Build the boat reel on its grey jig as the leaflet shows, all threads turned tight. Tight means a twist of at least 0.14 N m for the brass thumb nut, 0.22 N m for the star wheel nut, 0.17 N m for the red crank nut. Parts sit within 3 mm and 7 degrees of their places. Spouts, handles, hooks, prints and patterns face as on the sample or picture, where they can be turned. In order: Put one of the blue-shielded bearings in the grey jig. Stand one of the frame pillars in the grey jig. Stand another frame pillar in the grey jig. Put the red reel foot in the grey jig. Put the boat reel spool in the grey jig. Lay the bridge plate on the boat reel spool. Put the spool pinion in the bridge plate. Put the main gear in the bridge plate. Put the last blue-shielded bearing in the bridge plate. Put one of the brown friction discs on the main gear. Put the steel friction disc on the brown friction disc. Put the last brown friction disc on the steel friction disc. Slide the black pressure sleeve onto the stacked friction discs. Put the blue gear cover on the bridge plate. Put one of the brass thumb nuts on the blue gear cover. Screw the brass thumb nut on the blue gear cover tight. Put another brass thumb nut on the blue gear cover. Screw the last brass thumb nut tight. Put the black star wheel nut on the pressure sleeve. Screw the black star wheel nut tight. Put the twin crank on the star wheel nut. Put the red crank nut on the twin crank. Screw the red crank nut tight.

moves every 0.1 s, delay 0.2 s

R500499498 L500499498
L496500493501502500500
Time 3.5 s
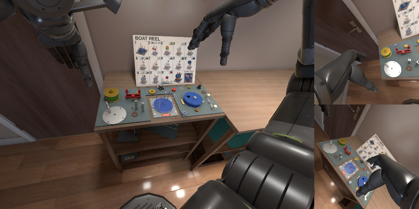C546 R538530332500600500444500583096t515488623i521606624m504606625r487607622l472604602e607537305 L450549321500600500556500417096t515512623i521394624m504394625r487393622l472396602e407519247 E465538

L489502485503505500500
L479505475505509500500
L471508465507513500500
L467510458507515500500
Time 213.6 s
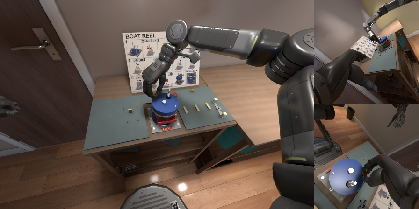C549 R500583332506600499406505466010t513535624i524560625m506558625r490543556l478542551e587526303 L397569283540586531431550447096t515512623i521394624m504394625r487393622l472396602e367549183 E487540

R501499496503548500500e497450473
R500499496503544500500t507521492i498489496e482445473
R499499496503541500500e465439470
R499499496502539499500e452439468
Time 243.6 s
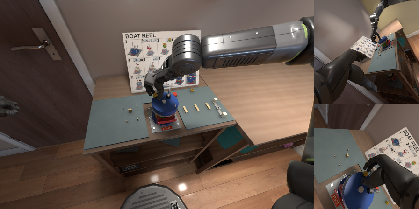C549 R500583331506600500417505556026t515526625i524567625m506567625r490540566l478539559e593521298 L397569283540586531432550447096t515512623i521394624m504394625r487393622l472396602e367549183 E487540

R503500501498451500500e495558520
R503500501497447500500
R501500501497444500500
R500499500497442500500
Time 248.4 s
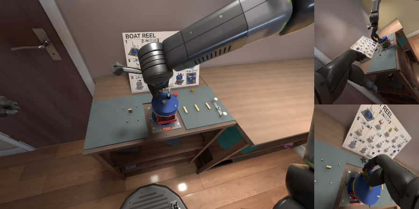C549 R500583331504600500513500599010t512536624i524560625m506562625r490543556l478541551e563498294 L397569284540586531431550447096t515512623i521394624m504394625r487393622l472396602e367549183 E487540

R501499499500498500500t513522492e501499499
Re503495495
Rt514522492i498490496
hold
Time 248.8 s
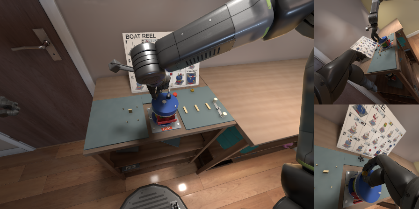C549 R500583331504600500519499598010t512535624i524560625m507561625r490543556l478541551e564498294 L397569284540586531432550447096t515512623i521394624m504394625r487393622l472396602e368549183 E487540

hold
Rt510515495i498492498m499490496
Rt503505499i499498500m500497499
Rt500499500i500501500m500501500
Rt500499500i500501500m500501500
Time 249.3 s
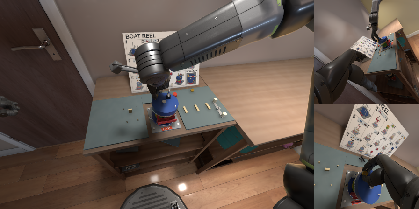C549 R500583331504600500517499599012t512535624i524561626m507562626r490543556l478541551e563498294 L397569284540586531431550447096t515512623i521394624m504394625r487393622l472396602e367549183 E487540

Rt501498500i500502500m500501500
Rt501498500i500502500m500502500
Rt502492500i500506500m500506500r500499502l500500502
Rt502492500i499507500m500507499r500499504
Ri499504500m500504499l501498505
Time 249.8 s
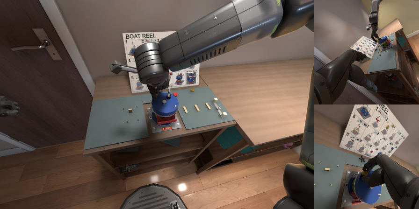C549 R500583331504600500517499599020t513531624i524565626m507566626r490542556l478541552e563498294 L397569284540586531432550447096t515512623i521394624m504394625r487393622l472396602e368549183 E487540

Rm500500499r500499506l500499503
R501497499m500499500l501498504
R501488499500499500500r500499505e508502501
R502477500500495501500r500500502l501499503e518504501
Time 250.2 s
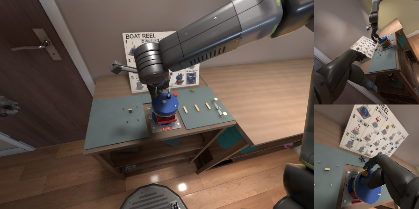C549 R500583331505600500517499599029t514525624i524569626m507570625r490541562l478540556e563498294 L397569284540586531431550447096t515512623i521394624m504394625r487393622l472396602e368549183 E487540

R508466505500488501500t501500500r500500502e533503496
R516463510500480501500
R528469519500474501500
R538481526500471501500
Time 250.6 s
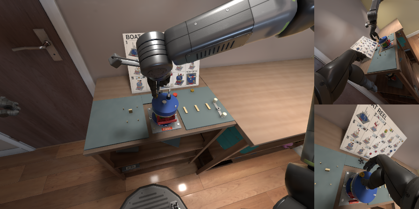C549 R501574333504600500507499600029t515525624i523569626m507569625r490540566l479539559e574500293 L397569284540586531432550447096t515512623i521394624m504394625r487393622l472396602e368549183 E487540

R545496532500470501500e562534491
R547507533500469501500e556539491
R546516533500468500500e547542493
R544520532500468500500e538542495
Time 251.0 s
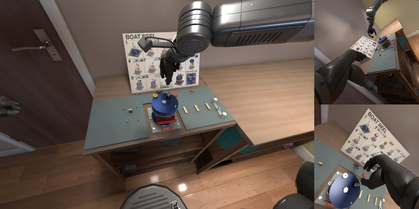C549 R515568343502600501469500595029t515525624i523569626m507569625r490540566l479539559e598511289 L397569284540586531431550447096t515512623i521394624m504394625r487393622l472396602e367549183 E487540

R544525531500468500500e529541497
R543528530500469501500e521540500
R542531530500468501500e512538505
R541533529500468501500e503533510
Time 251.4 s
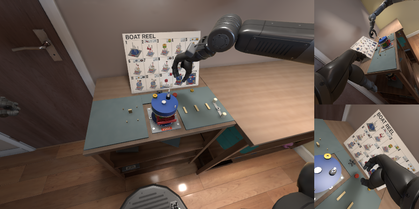C549 R534578356501600501430500571029t515525624i523569626m507569625r490540566l479539559e610527288 L397569284540586531432550447096t515512623i521394624m504394625r487393622l472396602e367549183 E487540

R538535527500468500500
R535537525500469500500
R529536521500471500500
R523535516501474500500
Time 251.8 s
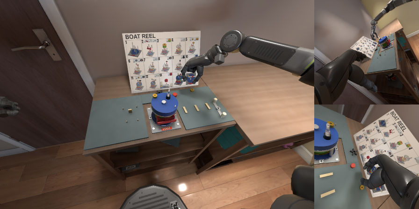C549 R547590366500600500409500542029t515525624i523569626m507569625r490540566l479539559e608539293 L397569284540587531431550447096t515512623i521394624m504394625r487393622l472396602e367549183 E487540

R514527509501482500500
R507520504501488500500
R503510501
hold
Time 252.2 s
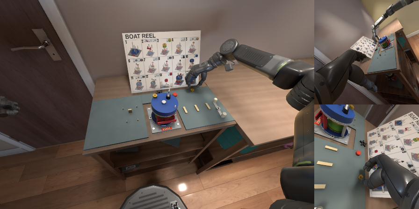C549 R555603371500600500401500511029t515525624i523569626m507569625r490540566l479539559e602547299 L397569283540587531431550447096t515512623i521394624m504394625r487393622l472396602e367549183 E487540

hold
hold
hold
hold
hold
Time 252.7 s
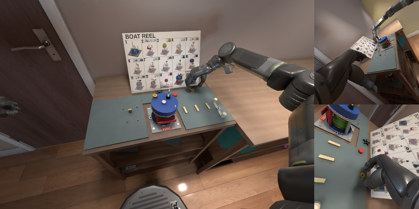C549 R555605372500600500400500510029t515525624i523569626m507569625r490540566l479539559e602548300 L397569284540587531431550447096t515512623i521394624m504394625r487393622l472396602e367549183 E487540

R500505500
R500510500
R501513500
R501510499
R501506499e499500501
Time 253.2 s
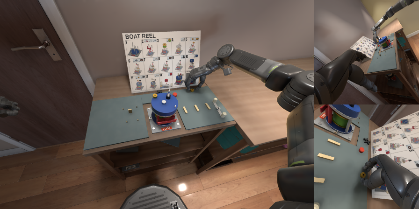C549 R555608372500600500400500510029t515525624i523569626m507569625r490540566l479539559e601549300 L397569284540587531431550447096t515512623i521394624m504394625r487393622l472396602e367549183 E487540

R501501499500499500500
hold
R500499499t500502500i500496500m500498500
Rt500505500i500494500m500495500
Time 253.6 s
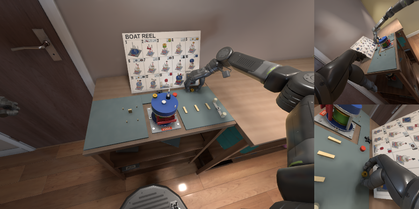C549 R555610372500600500400500509029t515525624i523569626m507569625r490540566l479539559e601549301 L397569284540586531431550447096t515512623i521394624m504394625r487393622l472396602e367549183 E487540

Ri500494500
Rt500504500i500494500m500495500
Rt500504500i500494500m500495500
Rt500504500i500494500m500495500
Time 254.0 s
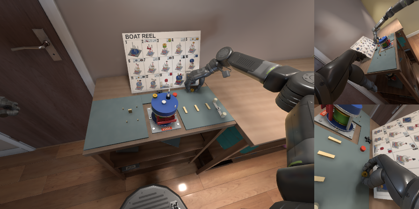C549 R555610372500600500400500509017t515530624i524561626m507563625r490540566l479539559e601549301 L397569284540587531431550447096t515512623i521394624m504394625r487393622l472396602e367549183 E487540

Rt500499500i500498499m500495500
Rm500495500
Rm500495500
Rt500504499i500498500m499500500
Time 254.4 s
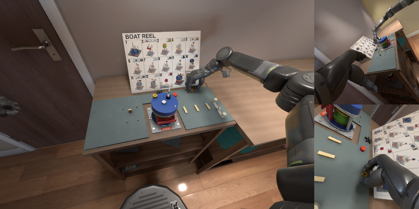C549 R555610372500600500400500509015t515528625i524559625m507558626r490540566l479539559e601549301 L397569284540587531431550447096t515512623i521394624m504394625r487393622l472396602e367549183 E487540

Rt500508498i499497499m499500499r500500498l500501499
Rr500500497l501501498
Rt500506499m500498499l501500497
Rt501504499r500500497l500500498
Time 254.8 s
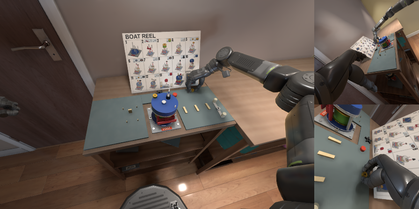C549 R555610372500600500400500509013t515530624i523559625m506559625r490540564l479539558e601549301 L397569284540587531431550447096t515512623i521394624m504394625r487393622l472396602e367549183 E487540

Rl500501498
Rr500501498
hold
hold
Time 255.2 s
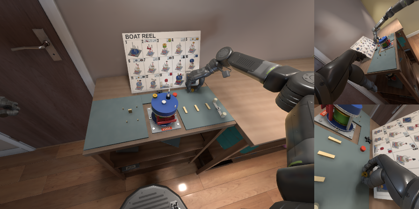C549 R555610372500600500400500509013t515530624i523559625m506558625r490541562l479540555e601549301 L397569284540587531431550447096t515512623i521394624m504394625r487393622l472396602e367549183 E487540

R501493499
R500485499500499500500
R497475494500489500500t499505499m500499499
R493469488500478500500
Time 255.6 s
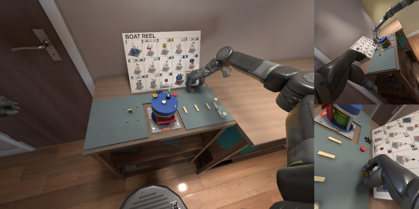C549 R555606372500600500400500508013t515530624i523559625m506558625r490541561l479540555e601548300 L397569284540587531431550447096t515512623i521394624m504394625r487393622l472396602e367549183 E487540

R487466479500469500500e486487508
R482468473500466500500e486485507
R479472467500464500500t501505499m500498499r500500499e488486506
R478475465500464500500t501506499i500496499m500497499l500500499e488490507
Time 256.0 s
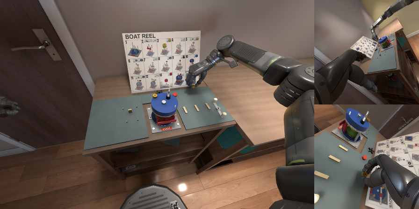C549 R549595364500600500405500468013t514530624i523559625m506559625r490541561l479540555e597544303 L397569284540587531431550447096t515512623i521394624m504394625r487393622l472396602e367549183 E487540

R478478464499463500500e487490506
R477479464499463500500r500501499l500500499e485489507
R477481463499463500500r500501499e486489505
R476482462500464500500e486490506
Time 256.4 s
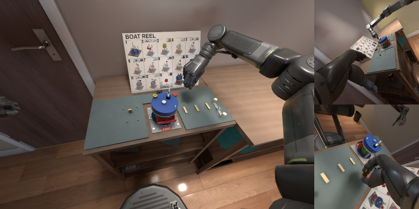C549 R541586350500600500432500427013t514530624i524558625m506558625r490542560l478540554e592540305 L397569284540587531431550447096t515512623i521394624m504394625r487393622l472396602e367549183 E487540

R476483463500464500500e485490505 L501498499
R477485462500464500500e484491506
R476486462499464500500e482492506
R476488462499464500500e481493506
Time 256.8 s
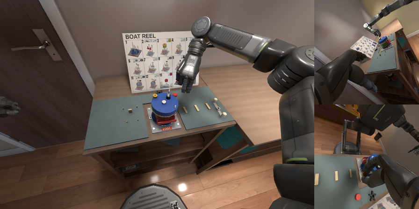C549 R532581338500600501468501405013t514530624i524558625m506558625r490542560l478540554e587536306 L397569284540586531432550447096t515512623i521394624m504394625r487393622l472396602e367549183 E487540

R476490462499465500500e479492506
R478494464500467500500e480492505
R484501473500475500500e484491503
R491506483499483500500e487492502
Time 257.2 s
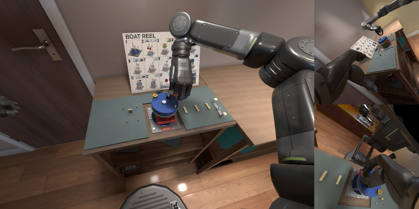C549 R523578324501600500514500401013t514530624i524558625m506558625r490542560l478540554e580533309 L397569284540586531431550447096t515512623i521394624m504394625r487393622l472396602e367549183 E487540

R497506493499492500500e494494500
R499502497t501504499m500499499
hold
Rm500499500
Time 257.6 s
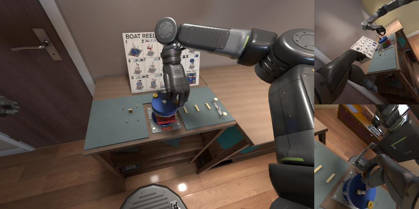C549 R520579319501600500530500405013t515530624i524558625m506558625r490542560l478540554e577530309 L397569283540586531431550447096t515512623i521394624m504394625r487393622l472396602e367549183 E487540

Rr500499501l501500501
hold
hold
R502501499
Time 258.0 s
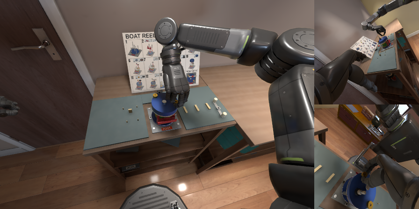C549 R520579319501600500530500405013t515530624i524558625m506559625r490541560l479540555e577530309 L397569283540586531431550447096t515512623i521394624m504394625r487393622l472396602e367549183 E487540

R503502498
R503504497
R502505497
R501506498
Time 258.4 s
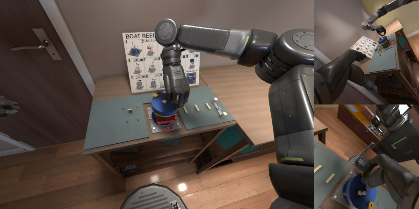C549 R520580319501600500530500405013t515530624i524558625m506558625r490541561l479540555e577530309 L397569283540586531431550447096t515512623i521394624m504394625r487393622l472396602e367549183 E487540

R501505499
R501504500
hold
hold
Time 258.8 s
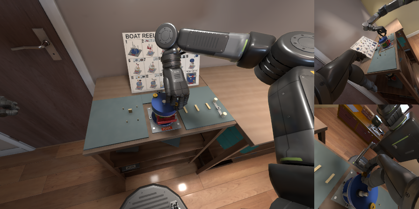C549 R520583318501600500530500405013t515530624i524558625m506558625r490541561l479540555e578532309 L397569283540586531431550447096t515512623i521394624m504394625r487393622l472396602e367549183 E487540

R501499499t500505499m500498499
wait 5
R501499499500512500500t501506498i499496499
R501499499500525500500t501511497i498494498m500496498r500501499l500500499
R501500499500541501500t502516495i498492497m500494497r500501498l500501498e528501490
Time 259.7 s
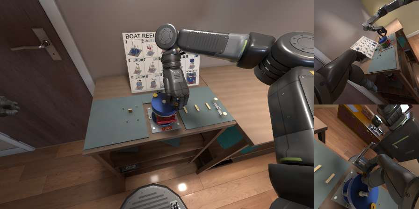C549 R520582318501600500521500402013t515530624i524558625m506558625r490541561l479540555e578532309 L397569283540586531432550447096t515512623i521394624m504394625r487393622l472396602e368549183 E487540

R500499499500550501500r500501497
R501499500501557502500t502515496i499492497l500501498e543499480
R501499500502558502500t502516496i498491497r500501498l500501498
R502499500502559503500t502515496i498492497m499495498r499501498e549501469
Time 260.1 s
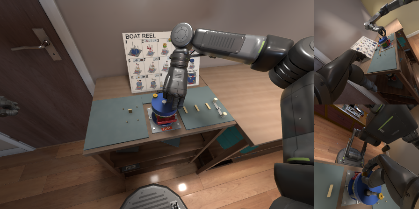C549 R520583318500600500465500406011t514531624i524558625m507557624r490542558l479541553e590532304 L397569283540586531431550447096t515512623i521394624m504394625r487393622l472396602e367549183 E487540

R502499500502558503500t503516495i498491497m499493498
R503499500501558504500m500494498e543498463
R503500500501557503500t503517494i498489496m500492496
R502499499500554503500t503518494i498488496m500491496
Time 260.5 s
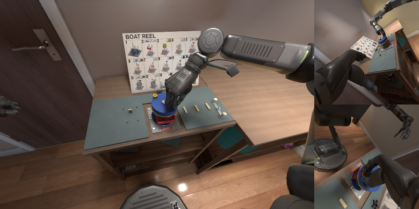C549 R520583319498600503410500457011t515532624i524558625m506558625r490543556l478542551e608533292 L397569284540586531432550447096t515512623i521394624m504394625r487393622l472396602e367549183 E487540

R502499499500549502500t502519494i497487495m499490495e520492474
R501500498499546502500
R501500498499543502500
R501500498499542502500
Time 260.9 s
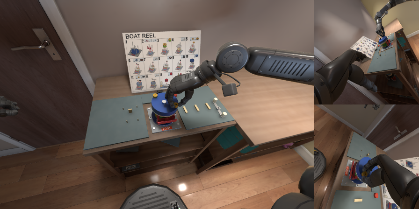C549 R520583319497600504405496531010t514533624i524558625m506558625r489543556l478542551e616530281 L397569284540586531431550447096t515512623i521394624m504394625r487393622l472396602e367549183 E487540

R502500498499543501500e498498502
R501500498499544501500e492505513
R501500499499546501500t505518494m500488495e483507523
R501500499499549501500
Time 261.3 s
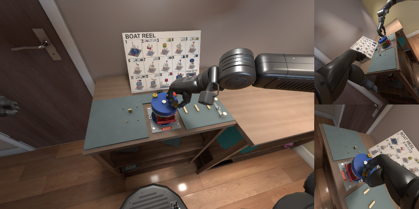C549 R520582318497600504431495572010t513534624i523558625m506559625r489543556l478542551e616528281 L397569283540587531431550447096t515512623i521394624m504394625r487393622l472396602e367549183 E487540

R501500499499553501500
R500499498499557501500
R499500498499558501500e438464530
R499500498499558501500
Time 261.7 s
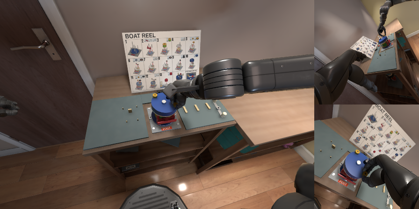C549 R520582318496600504501496600010t515533624i524559625m506559625r489543556l478542551e603523292 L397569283540587531431550447096t515512623i521394624m504394625r487393622l472396602e367549183 E487540

R499499498498559501500e437474520
R499500498498558501500e442475512
R499500499498558501500e446470502
R499499499498558501500e451472497
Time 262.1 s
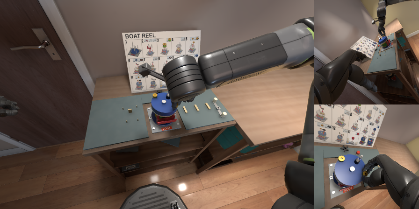C549 R520583319496600504564499577010t515533624i524559625m506558625r489543556l478542551e581512300 L397569283540587531431550447096t515512623i521394624m504394625r487393622l472396602e367549183 E487540

R499499499498557502500t501513495i498489496m499492496e459480496
R498499499499549502500t500505499i499496499m500497499e469486496
R498499499499536501500t500499500i500501500m500501500e469477487
R499499499499510500500t500499500m501501500e478477484
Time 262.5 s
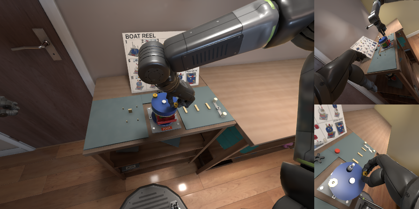C549 R520583319497600505599502514011t516533624i524559626m506558625r489543556l478542551e566504298 L397569284540587531431550447096t515512623i521394624m504394625r487393622l472396602e367549183 E487540

R499498499500484499500t500498500i500501500m500501500
R500499499501461498500t500497500i499501500m500501500
R501499499501448498500t500494500i499505499m500506500r500499501l500499501
R501500500501442497500i499505498m500508499r500500503l500500503e535504497
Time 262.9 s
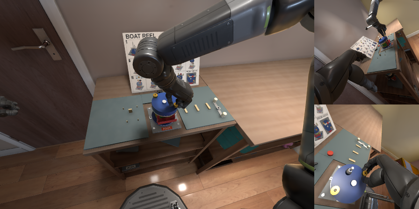C549 R520582319497600505597502523016t516531624i524563626m506561626r489543556l478542551e563497294 L397569284540586531432550447096t515512623i521394624m504394625r487393622l472396602e368549183 E487540

R501499500502442497500m500507499r500500504l500499504
R502499499502442498500i500502500m500502500r500499503l501498506e552516495
R502499499502442498500i500500501r501497504l501498504e562528496
R503499499502442498500m500498501r500498505l500500502
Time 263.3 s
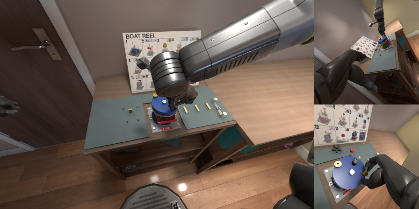C549 R520582318497600504554498584027t515526624i523568625m506569625r490542560l478541556e578500292 L398569284540586531432550447096t515512623i521394624m504394625r487393622l472396602e368549183 E487540

R503499500502443498500m500499500r500499505l500500502
R502499500502445498500m500499500r500500502e560534477
R502500500502446498500r500500501
R501499500502449498500l501499501
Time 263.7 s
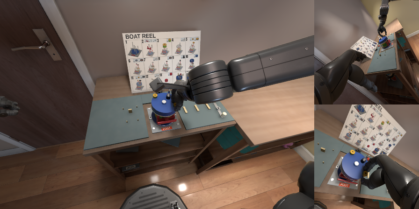C549 R520583318497600504481496598027t515526624i523568626m506568625r490540566l478540559e603514287 L397569284540586531431550447096t515512623i521394624m504394625r487393622l472396602e367549183 E487540

R502499501502453498500e531526482
R502499502502456498500
R501500502501458499500e514526497
R501500501501458499500e508531505
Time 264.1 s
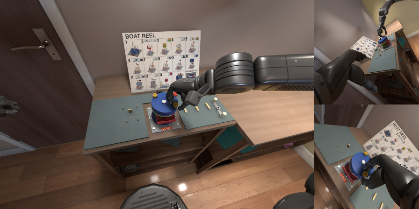C549 R520582318498600505426495567026t515526624i523568626m506567625r490540566l479539560e615524280 L397569284540586531431550447096t515512623i521394624m504394625r487393622l472396602e367549183 E487540

R502500501501458498500
R502499501502456498500
R500499500502454498500
R500500500502449498500
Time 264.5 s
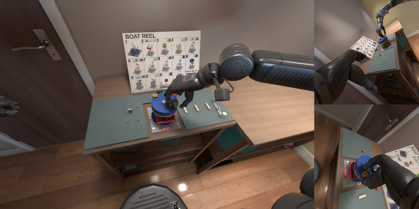C549 R521583319498600504402497518026t515526624i523568626m506567625r490540566l479539560e616533283 L397569284540586531431550447096t515512623i521394624m504394625r487393622l472396602e367549183 E487540

R500500500501445498500
R500499501501442498500
R500499501502442498500e459498534
R500499500502442498500
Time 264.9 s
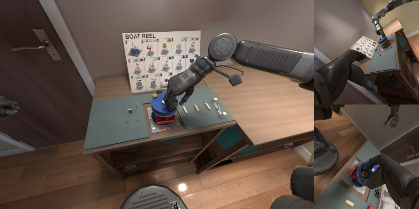C549 R520583319497600504413500450026t515526624i523568626m506567625r490540566l479539560e607536293 L397569284540587531431550447096t515512623i521394624m504394625r487393622l472396602e367549183 E487540

R500499500502442497500
R500499500502441497500e453497526
R500500500502442497500t500501500i500498500m500498500
R500500500502449497500t500504500i500495500m500495500e462494515
